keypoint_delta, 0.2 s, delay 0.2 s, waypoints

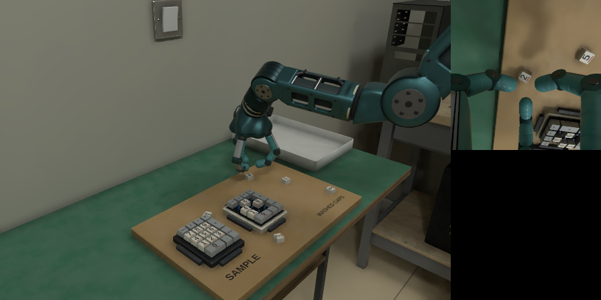R 61 439 834, 0 100 0, 47 0 -88, 27, tips 0 -22 136, 19 11 137, -18 11 137. Base. Camera 1350, 0 43 91, 100 0 0

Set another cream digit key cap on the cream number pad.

R500510500502500496498500504t500500501i500500500m500500500 B500500500
